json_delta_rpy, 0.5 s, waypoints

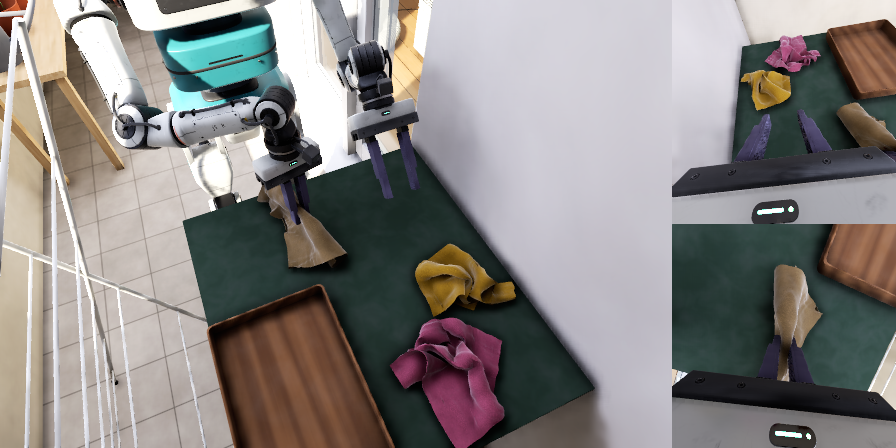R 518 35 60, 22 0 -98, 22 -97 5, 15. L 591 236 135, 71 0 -71, 0 -100 1, 50. Base. Camera 1050 -75 784, -54 19 -82, 38 92 -3

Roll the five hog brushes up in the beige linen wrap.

{"right": {"position": {"x": 4.1, "y": -0.8, "z": 22.0}, "rotation": {"roll": 0.0, "pitch": 0.0, "yaw": 5.5}, "grip": 0.06}, "left": {"position": {"x": 0.1, "y": -0.4, "z": 0.1}}, "base": {"forward": -0.4, "left": 0.0, "turn_left": 0.0}}
